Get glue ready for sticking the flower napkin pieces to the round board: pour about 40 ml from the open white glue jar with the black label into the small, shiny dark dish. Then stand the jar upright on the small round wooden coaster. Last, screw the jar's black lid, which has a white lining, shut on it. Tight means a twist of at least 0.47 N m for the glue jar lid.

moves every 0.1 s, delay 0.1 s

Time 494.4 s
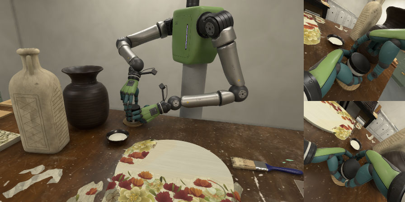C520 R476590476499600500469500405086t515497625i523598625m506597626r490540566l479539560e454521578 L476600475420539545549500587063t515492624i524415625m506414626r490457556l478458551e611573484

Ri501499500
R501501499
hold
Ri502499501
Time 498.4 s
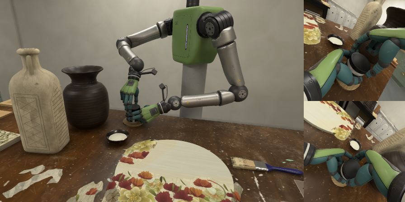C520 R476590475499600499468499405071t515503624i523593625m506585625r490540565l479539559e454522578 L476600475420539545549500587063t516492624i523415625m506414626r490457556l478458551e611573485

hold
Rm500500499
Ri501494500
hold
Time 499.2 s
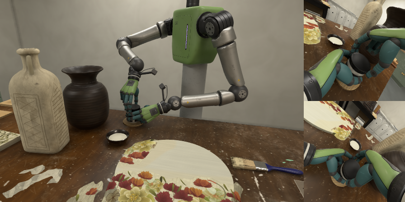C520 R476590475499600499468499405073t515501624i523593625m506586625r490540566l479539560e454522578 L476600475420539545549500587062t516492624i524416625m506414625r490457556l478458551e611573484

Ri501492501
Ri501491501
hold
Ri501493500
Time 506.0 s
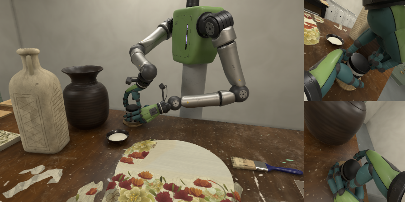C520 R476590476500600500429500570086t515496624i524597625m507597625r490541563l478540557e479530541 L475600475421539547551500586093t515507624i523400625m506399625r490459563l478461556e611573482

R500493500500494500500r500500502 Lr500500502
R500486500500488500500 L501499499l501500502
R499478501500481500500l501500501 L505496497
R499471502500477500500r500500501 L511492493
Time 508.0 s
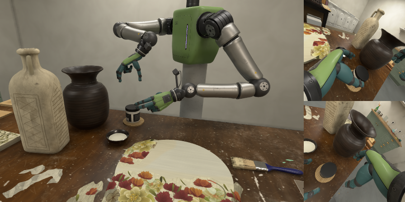C520 R472558491500600500401500490086t515496624i524597625m507597625r490540566l479539560e452499566 L490580466421539547551500586092t515506624i523399625m506400625r490460566l479461559e626561469

hold
hold
hold
hold
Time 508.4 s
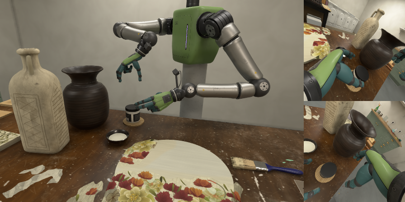C520 R472558491500600500401500490086t515496624i524597625m507597625r490540566l479539560e452499566 L490580466421539547551500586092t515506624i523399625m506400625r490460566l479461559e626561469

hold
hold
hold
hold
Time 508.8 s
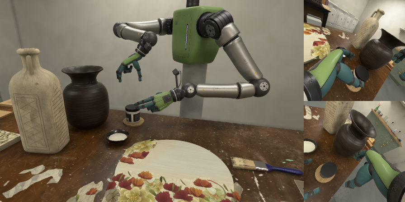C520 R472558491500600500401500490086t515496624i524597625m507597625r490540566l479539560e452499566 L490580466421539547551500586092t515506624i523399625m506400625r490460566l479461559e626561469

hold
hold
hold
hold
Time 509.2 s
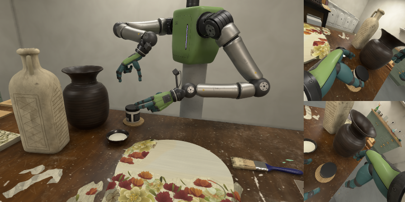C520 R472558491500600500401500490086t515496624i524597625m507597625r490540566l479539560e452499566 L490580466421539547551500586092t515506624i523399625m506400625r490460566l479461559e626561469

done
